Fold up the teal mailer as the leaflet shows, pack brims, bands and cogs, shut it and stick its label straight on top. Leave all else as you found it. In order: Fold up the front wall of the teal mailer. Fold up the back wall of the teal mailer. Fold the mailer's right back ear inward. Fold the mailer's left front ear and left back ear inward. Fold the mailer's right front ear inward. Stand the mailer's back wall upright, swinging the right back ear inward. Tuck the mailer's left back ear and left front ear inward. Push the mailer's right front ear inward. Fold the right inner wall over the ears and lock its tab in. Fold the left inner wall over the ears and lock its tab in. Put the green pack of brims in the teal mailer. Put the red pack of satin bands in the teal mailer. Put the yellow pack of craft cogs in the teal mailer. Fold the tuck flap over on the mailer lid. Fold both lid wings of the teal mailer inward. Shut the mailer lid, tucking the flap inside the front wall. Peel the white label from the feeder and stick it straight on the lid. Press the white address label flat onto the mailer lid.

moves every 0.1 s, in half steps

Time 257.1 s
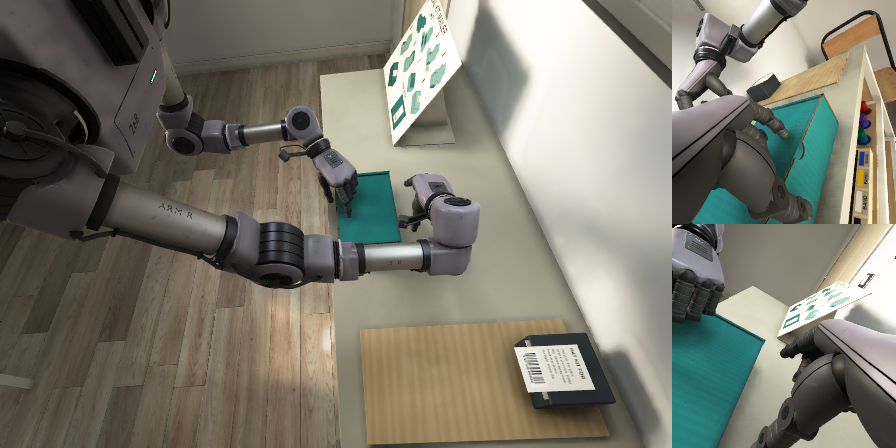C557 R532664368488595527502473596072t515488623i525601626m505549600r489540566l473538559e464623315 L488675378514595471437531571049t515497625i525409625m505457574r489460566l473463560e390644418

Rm500557536
Rm500543515
Rm500524502 Li499506501
Rm500510499
Rm500505500
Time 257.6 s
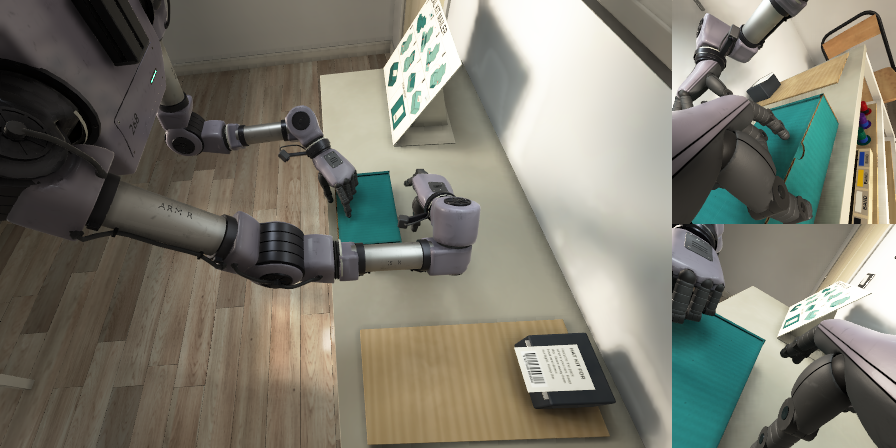C557 R532664368488595527502473596096t515488623i525601626m505605625r489540566l473538559e464623315 L488675378514595471437531571049t515497625i524410626m505457574r489460566l473463560e390644418

R501496478501508498500t500503501i500499500m500494500 L497492503i499506500
R504490438503522495500t500507501i500496499m500489500 L493474506
R505488403503532493500t500510501i499494499m500488500 L490450513
R505486392505536494500t500510501i499494499m500490500 L489428524i500497500
R506484395505538494500t500510500i499493499m500490500 L513432524497506497500i500495500
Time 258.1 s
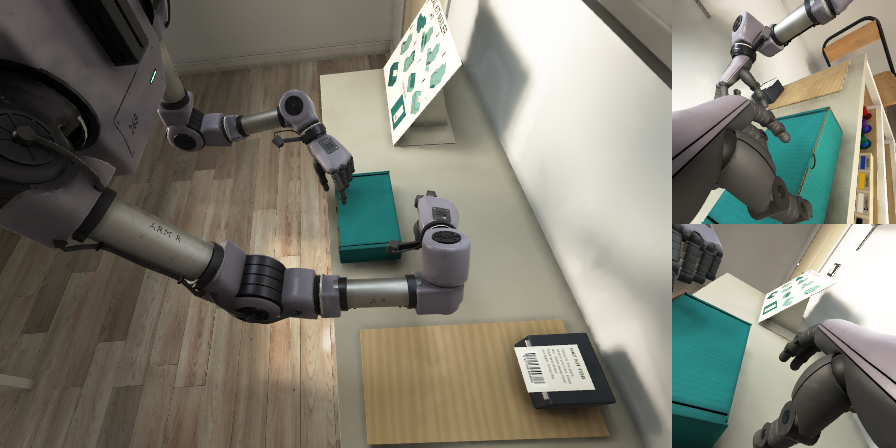C557 R533661349499595532523470593078t515499625i525593626m505591625r489540566l473538559e456629303 L486664381514595471437531571047t515497625i524414626m505457574r489460566l473463560e389644422

R507486398506536492500t500510500i499491500m500490500 L556458508488514492500
R507486393504536491500t500511500i499490500m500489500 L588478490483520488500
R507484393504536491500t500511500i499490500m500489500 L600486484482522487500
R506484397503538493500t500511500i499489500m500489500 L600488484482524487500
R506486397505538494500t500510500i499489500m500495500 L600488484482522487500
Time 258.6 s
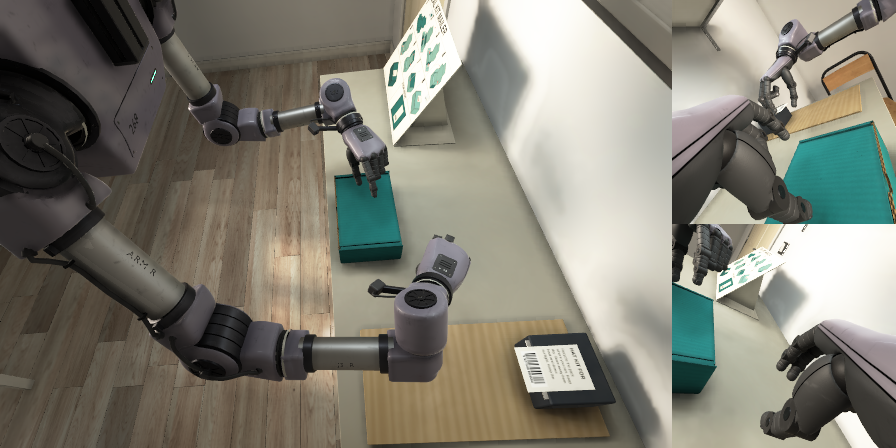C557 R536657323516593533549464579044t515516625i523576625m505574625r489540566l473538559e443632282 L508658379516588455455547576048t515497625i524411626m505457574r489460566l473463560e413644425

R507486398506536492500t500509500i500495500m500495500 L600486484484520486500
R506488395504536491500t500503500i500495500 L600486484484520486500
R507486398503538493500t500503500m500497500 L599488486484522486500
R507486398503538493500t500503499m500498499 L599490486482522487500
R506486395504538491500t500510498i500495499m500495499r500500498l500500498 L580492488485516489500
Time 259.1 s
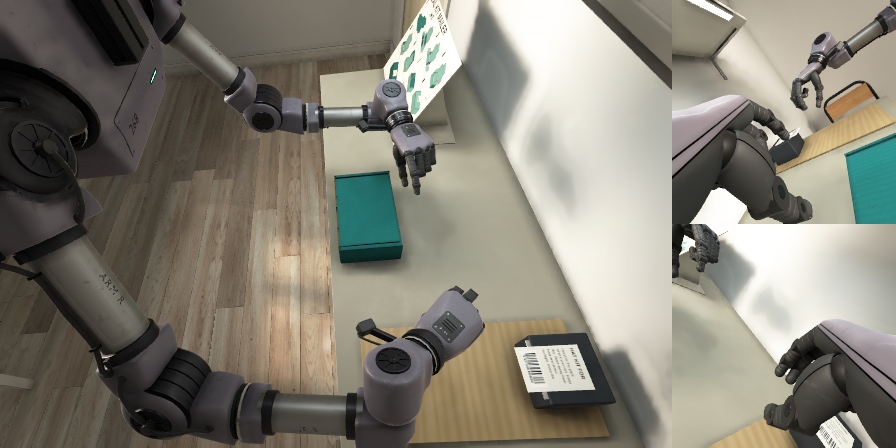C557 R539653296533590528569457558031t515524624i523570625m505569625r489540566l473538559e431628264 L534654374515577438476563574048t515497625i524411626m505457574r489460566l473463560e443633424

R507486398504536491500t500501500i500499500m500499500r500499500l500500501 L538496493
R505488399504536491500i500501500m500501501r500500501l500500501 L507502499
R506486401503536493500r500500501 L497506501502500501500
R505488421503530495500 L500502500
R504494458502516496500
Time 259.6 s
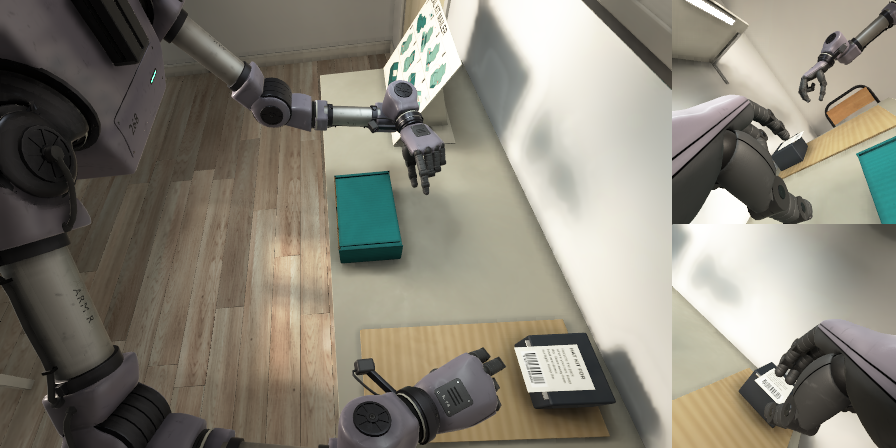C557 R541649272545587520580450535031t515524624i523570625m505569626r489540566l473538560e422620251 L536654374515577437478564573048t515497625i524411626m505457574r489460566l473463560e449629423

hold
hold
R500500500
B503500500
B511500500
